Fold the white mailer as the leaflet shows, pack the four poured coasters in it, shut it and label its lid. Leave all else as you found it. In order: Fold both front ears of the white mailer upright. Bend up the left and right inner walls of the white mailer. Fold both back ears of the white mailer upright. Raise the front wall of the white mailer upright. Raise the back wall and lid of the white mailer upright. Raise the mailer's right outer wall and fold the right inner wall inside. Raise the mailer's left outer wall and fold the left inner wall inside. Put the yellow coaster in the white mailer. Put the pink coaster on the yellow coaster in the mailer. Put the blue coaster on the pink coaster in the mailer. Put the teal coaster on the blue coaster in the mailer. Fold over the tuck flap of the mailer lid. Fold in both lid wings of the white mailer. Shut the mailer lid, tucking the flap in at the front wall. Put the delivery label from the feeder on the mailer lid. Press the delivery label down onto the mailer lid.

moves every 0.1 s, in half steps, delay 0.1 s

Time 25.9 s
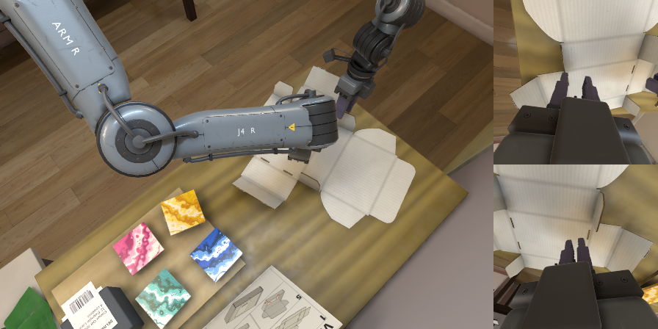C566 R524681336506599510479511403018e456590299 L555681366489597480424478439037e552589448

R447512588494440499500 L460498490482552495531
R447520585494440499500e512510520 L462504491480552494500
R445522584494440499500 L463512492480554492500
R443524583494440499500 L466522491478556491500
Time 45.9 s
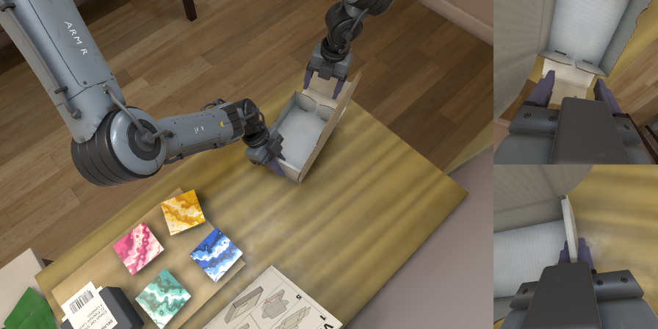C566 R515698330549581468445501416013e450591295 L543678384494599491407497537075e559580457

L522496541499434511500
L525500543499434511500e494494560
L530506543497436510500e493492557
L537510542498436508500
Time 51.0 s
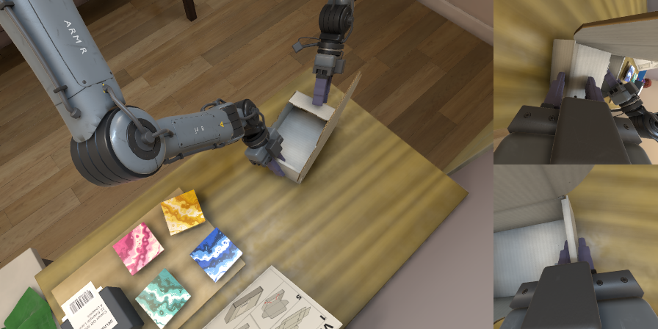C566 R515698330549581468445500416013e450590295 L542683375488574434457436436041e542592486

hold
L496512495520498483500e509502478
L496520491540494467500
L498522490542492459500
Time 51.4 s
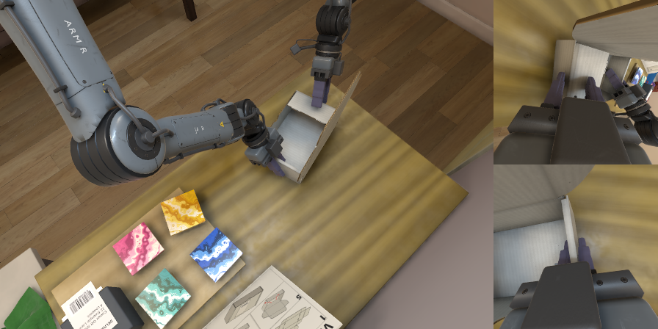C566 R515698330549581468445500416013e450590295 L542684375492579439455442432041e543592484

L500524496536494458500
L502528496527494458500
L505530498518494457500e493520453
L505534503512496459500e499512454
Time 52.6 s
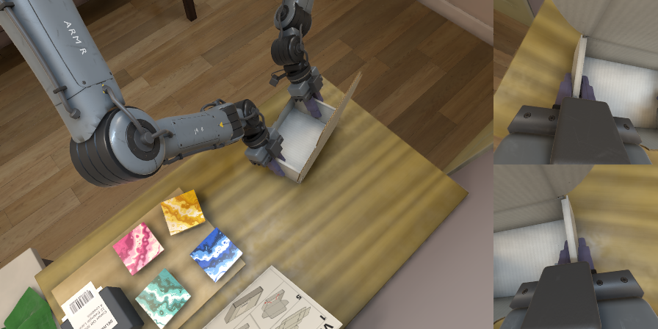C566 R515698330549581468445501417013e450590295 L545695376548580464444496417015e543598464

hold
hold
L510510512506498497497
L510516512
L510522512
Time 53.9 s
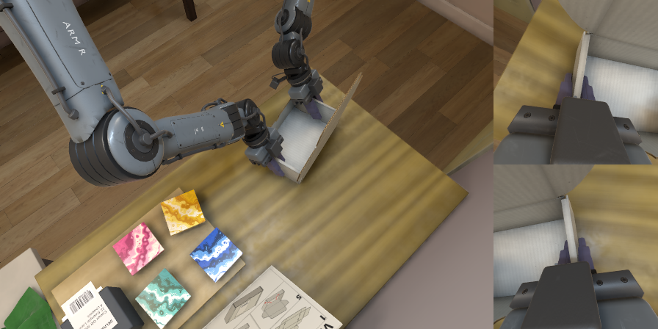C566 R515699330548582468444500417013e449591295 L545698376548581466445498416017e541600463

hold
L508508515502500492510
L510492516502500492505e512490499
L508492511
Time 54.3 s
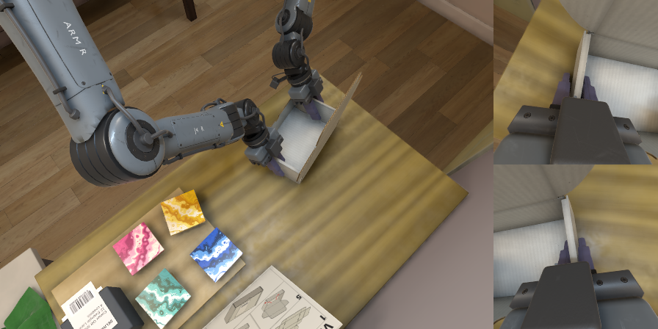C566 R515698330548581468444500417013e449591295 L545698376548582468445499416027e541600463

L505496503
hold
hold
L508500506
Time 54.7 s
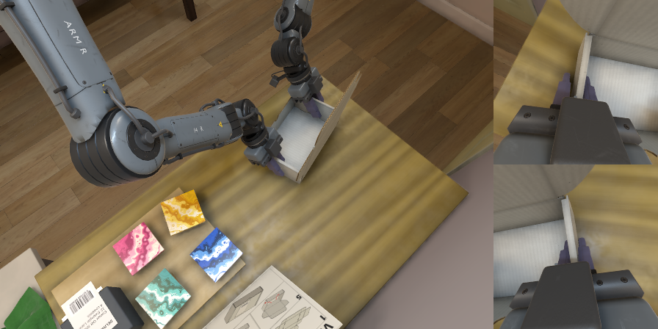C566 R515698330550581468445501417013e450590295 L545697377549580467445499417023e543599463

hold
hold
L508500506500500500478
hold
hold
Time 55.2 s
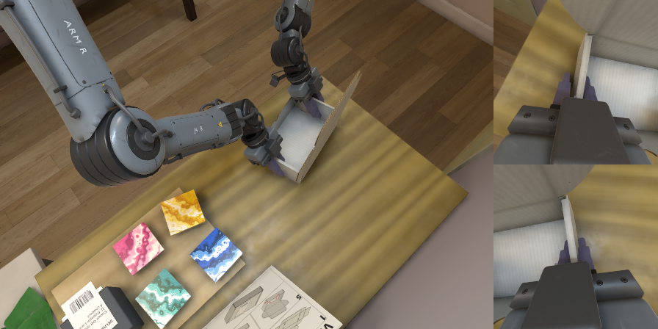C566 R515698330550581468445501417013e450590295 L545696377549580466445499417023e543599463

hold
hold
hold
L511502510499498497500
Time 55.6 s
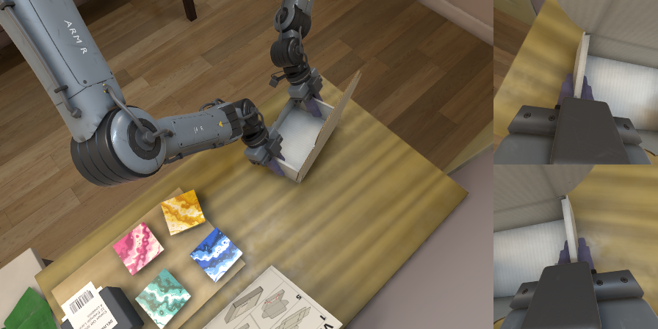C566 R515698330550581468445501417013e450590295 L545697376549580467445500417013e542599463

hold
hold
hold
L510504507500500500508
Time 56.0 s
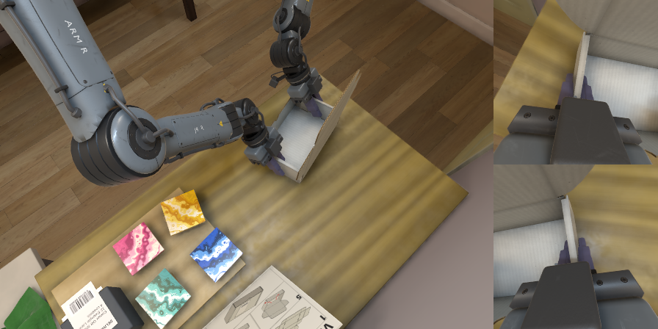C566 R515698330549581468445501417013e450590295 L545697376550580467445500417013e542599462

L508508506
L507514508
L507518508
L507522508
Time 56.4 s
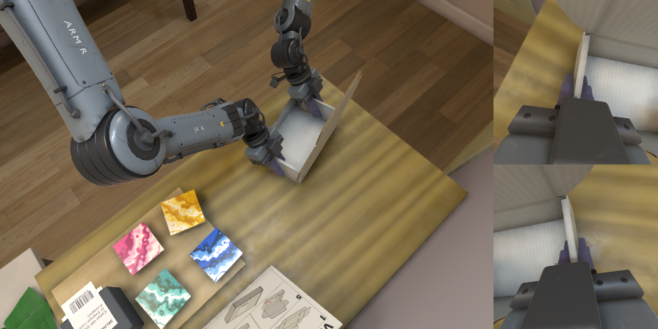C566 R515698330548581468445500417013e450591295 L545697376549581467445500417014e542599462

L506528510
L506532510
L506536510499498497508
hold
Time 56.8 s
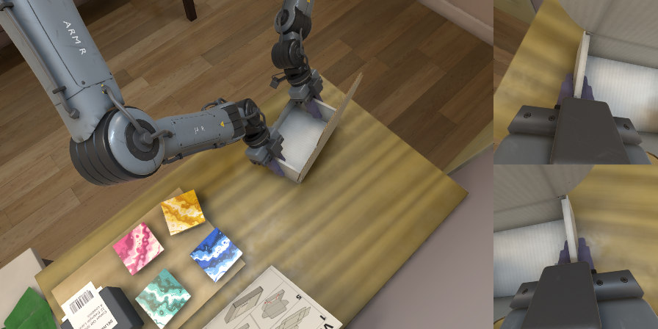C566 R515698330548582468444500417013e449591295 L545698376549581467445499417015e541600462

L508532511
hold
R494506490
R496500498500500500500 L496500498500500500500
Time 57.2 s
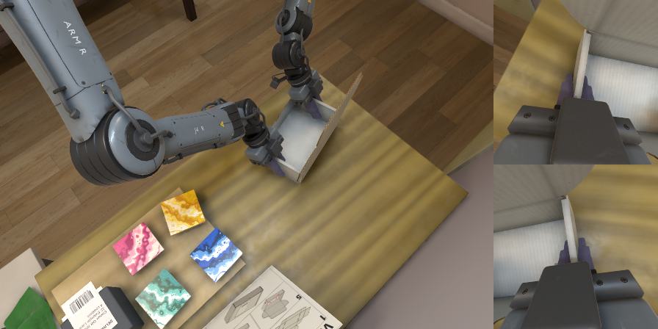C566 R515698330548582468444500417013e449591295 L545699376548582468445499417014e541600463

hold
hold
hold
hold
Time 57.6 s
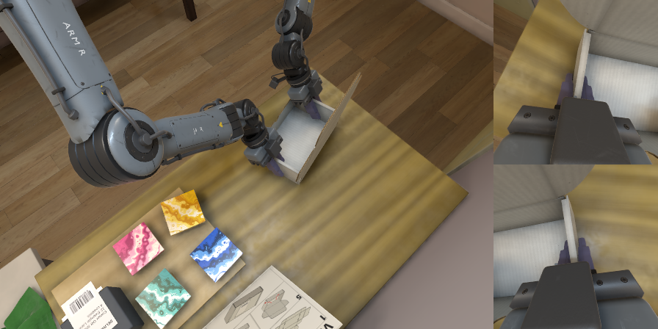C566 R514698330548581468444500417013e449591295 L544699376547582468445499417014e541601463

R501502503502500501527 L503502499498500499526
hold
hold
L502500501497500496500
hold
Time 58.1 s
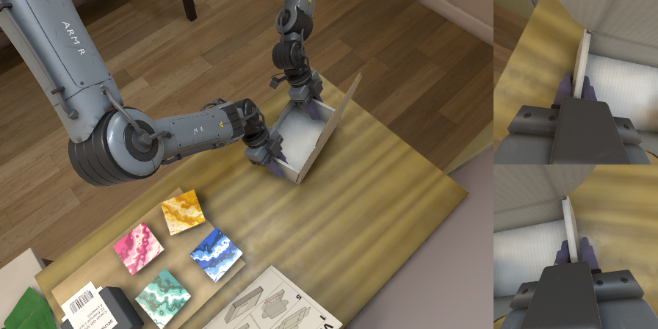C566 R515698330548582468445501417030e449590295 L545698376547582468445499417028e541600463

hold
hold
R497508496494500499500 L503512506502500496500
R496516491487500500500 L510526512506500489500
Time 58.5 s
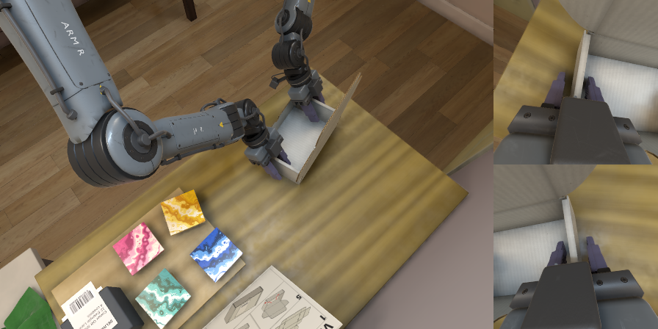C566 R515698330548582468445500417040e449591295 L545698376548582468445499417040e541600463

R495522488485500503500 L511528513509500487500
R492526489484500505500 L510526512512500486500
R494528490487500502500 L508524511506500488500
hold
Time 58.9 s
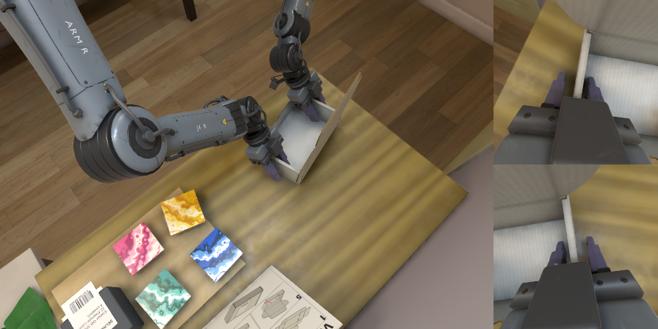C566 R514699329545581463445492417040e450592297 L545699377551582473445507417040e540601461

R498500495501500503500 L504496505497500494500
R500458500512502511500e465490473 L504450502493500496500e528478512
R507418504520502513500e444488469 L502412496489500499500e537462528
R512400504524500515500e441496478 L501398489487500502500e532460537
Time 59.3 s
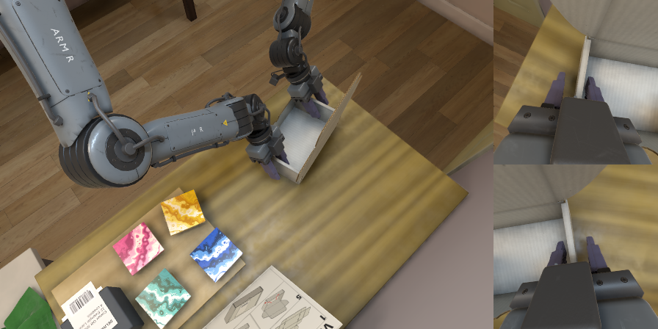C566 R513693329538587468445494417040e445592294 L546692377552581472445506417040e542600463

R492416489530498511500 L495416497488502510500
R470442466540498501500 L496438507492504520500
R447468443550498490500 L500460513492506528500
R431486430559496481500e354430451 L501476519493508530500
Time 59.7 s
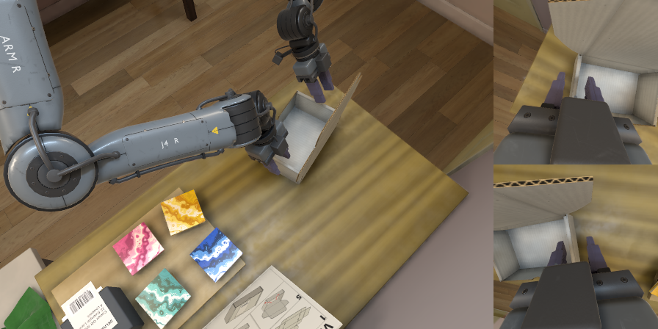C566 R510677325535594493446514417040e430588287 L545675378542584465444494417040e545594475

R425494423563494474500e348446479 L503484524496508534500
R424496417562494472500e373462501 L505488525495508536500
R423496414560494471500e412480513 L504488527496508534500
R424494417560496471500e450504519 L502486526498508535500
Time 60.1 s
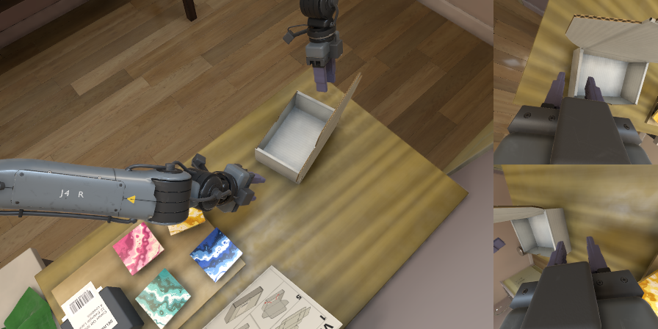C566 R494676308550579535455558432040e401577281 L546671383518590460443476422040e542592486

R424494422559498474500e485522519 L503486524498506535500
R431494434552508473500 L502484526497506537500
R437494449544520476495 L502484526495508536500
R446500474532530483500 L502484526496508534500
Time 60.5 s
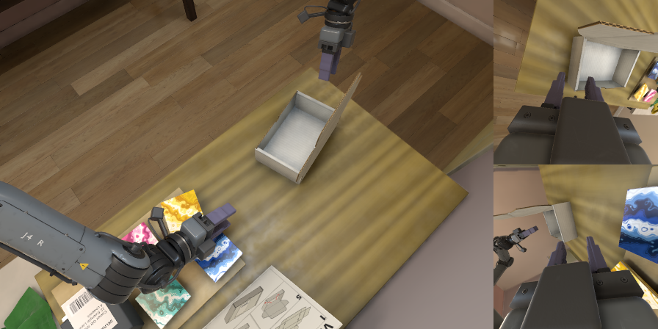C566 R478675292565548560469588463040e395579285 L546668388491590457448459425040e545587490

R460502495518540487500e429508537 L501484523496508534500
R469506511509546491500e412498547 L502488517496506525500
R477504517503550495500e414496552 L500496509
R480504521502552496500e424498555 L499500502
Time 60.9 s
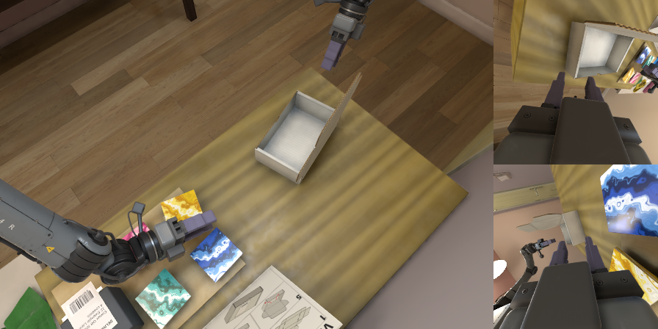C566 R469675291584535542469594484035e382581292 L547665393471585455454447429040e547583491

R480504526502560496500e426504568
R475504530499568497500 L501500498500500500500
R469504533499574497500
R464504531499576497500
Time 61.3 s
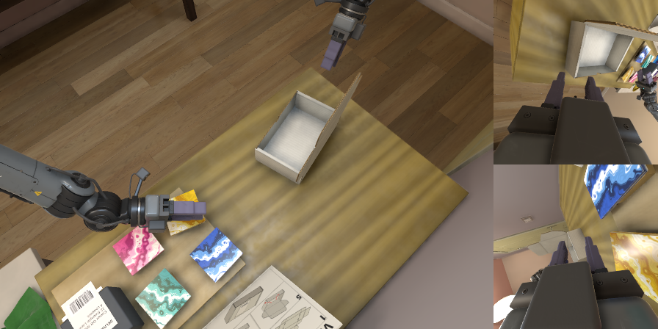C566 R463677297594533501467594499035e366582307 L546665393471585455454447429040e547583491

R462506530501576498500
R460506533501576498500
R457506534499576497500
R456506536499576497500e527542661
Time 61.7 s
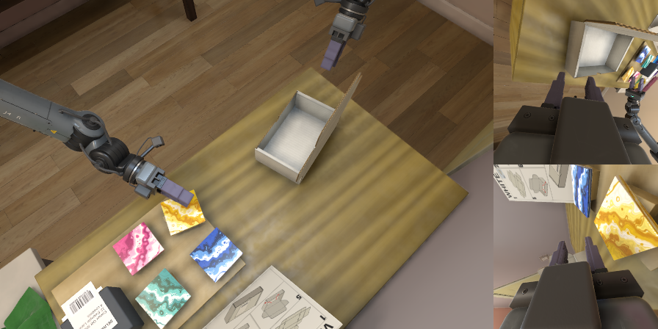C566 R454678304581532451472595516035e357590337 L546665393471585455454447429040e547583491

R456508536499576497500e548540654
R456510536501572498500
R467522528501556498500
R482538518501532498500 L500500500
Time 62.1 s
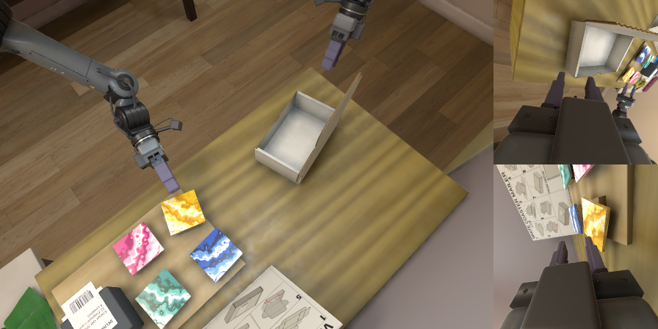C566 R445680310550531419483595527035e365598370 L546665393471585455454447429040e547583491

R495534506498516499500
R499516502500506500500
hold
hold
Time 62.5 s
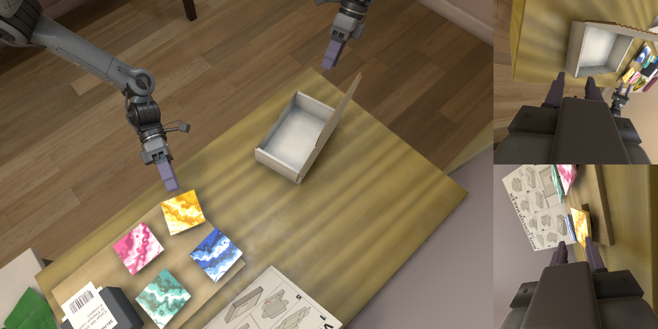C566 R442686313537531412488595529035e375602379 L547665393471585455454447429040e547583491

hold
hold
R502500501
hold
R502498501
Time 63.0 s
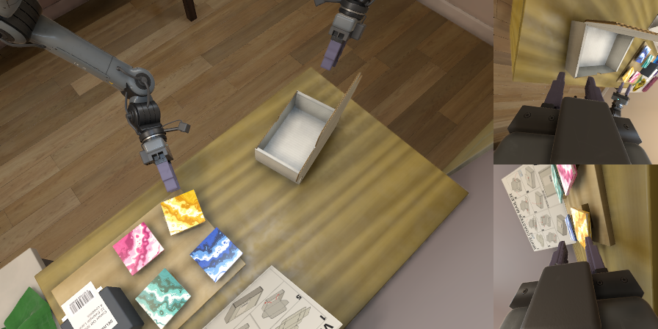C566 R442686313537531412488595529035e375602378 L546665393471585455454447429040e547583491

hold
hold
R501524498
R502544496499500502500
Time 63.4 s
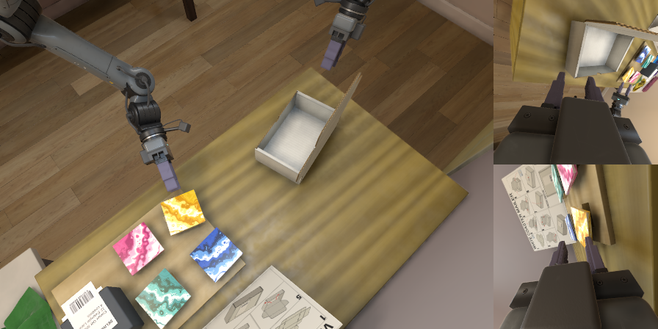C566 R443686313537531412488595529035e375602379 L546665393471585455454447429040e547583491

R503532495
R502514492
R504506484500500500500
R511504479
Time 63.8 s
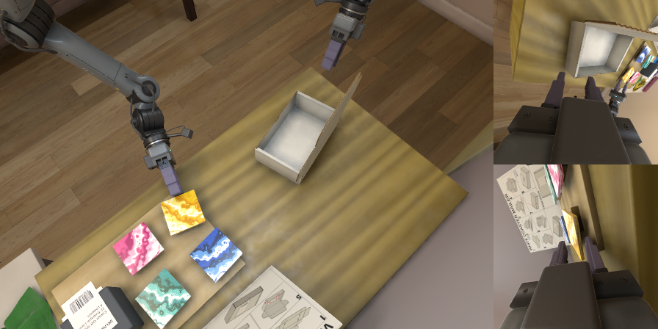C566 R443692312536531412488595528035e380605378 L546665393471585455454447429040e547583491

R511502479
R508502481500500500465
R507502483
hold
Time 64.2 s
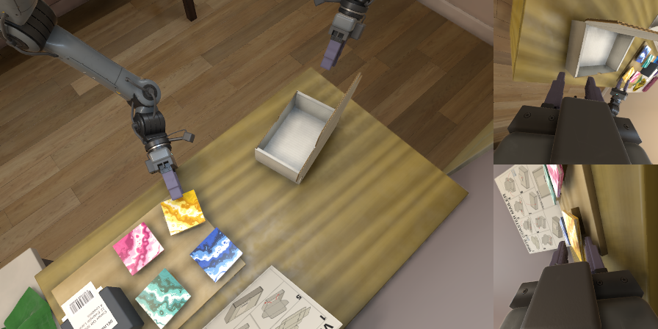C566 R444693309537531412488595529034e380606376 L546665393471585455454447429040e547583491

hold
hold
hold
hold
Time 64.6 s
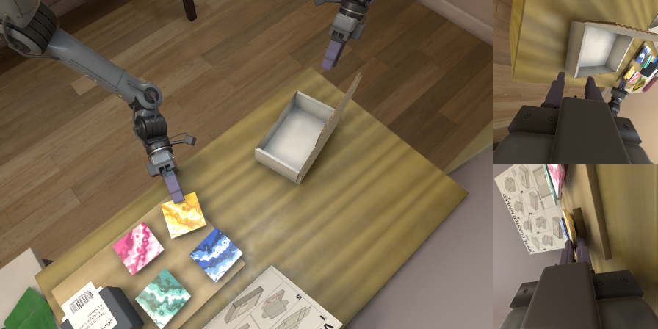C566 R445692307537530412488595528009e381607376 L547665393471585455454447429040e547583491

hold
R498474504
R495444504
R495426509504494500500e431458489
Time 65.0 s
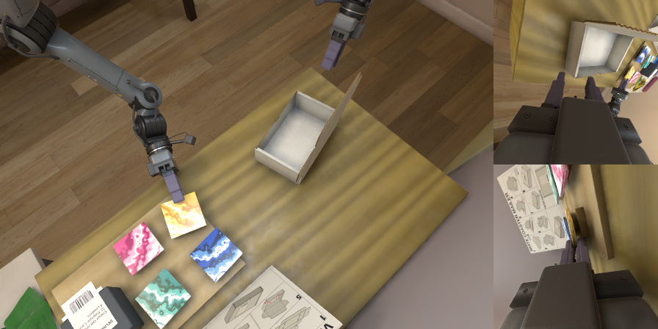C566 R445690307537530412488596527008e380606376 L547665393471585455454447429040e547583491

R505420507502484501500e423454471
R530442502500462504500e428460435
R559472499501442507500
R572486497501432507500
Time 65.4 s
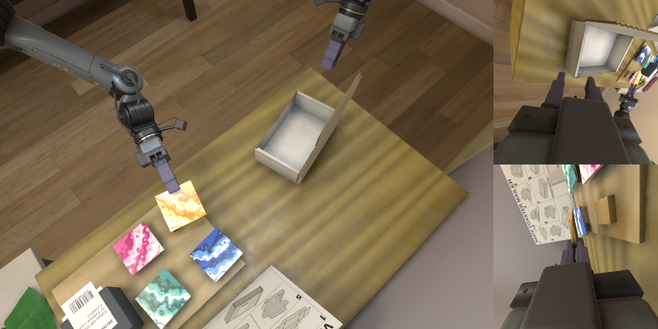C566 R447675308548532419482595527007e364597369 L546665393471585455454447429040e547583491

R572492500503430506500
R572492501503430506500
R572492501503428508500
R569494502503428508500e521464348
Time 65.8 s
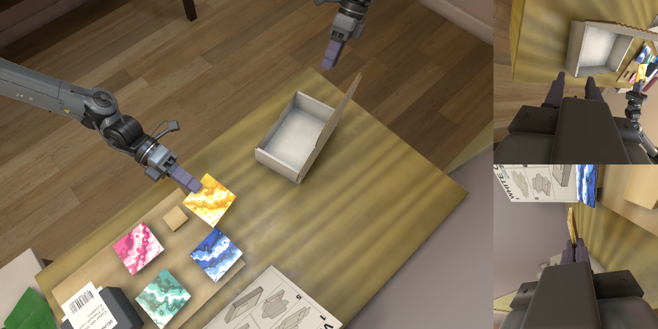C566 R463673308580537453466593515007e357591341 L546665393471585455454447429040e547583491

R564492502503430508500e539464356
R563492501503430508500
R561492500503430508500
R558492501502430510500
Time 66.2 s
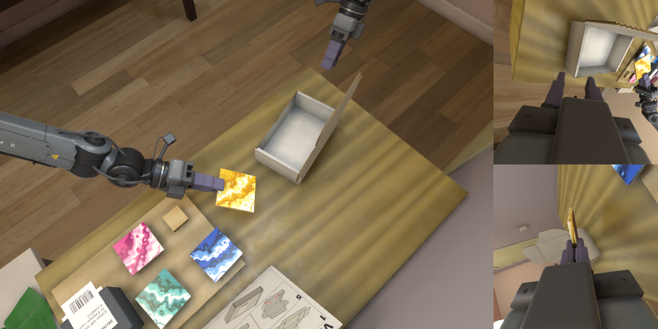C566 R478671310590543500457590495007e364583311 L546665393471585455454447429040e547583491

R557492503502430510500
R563492517502438510500
R570492539500446509500
R577496568495456509500
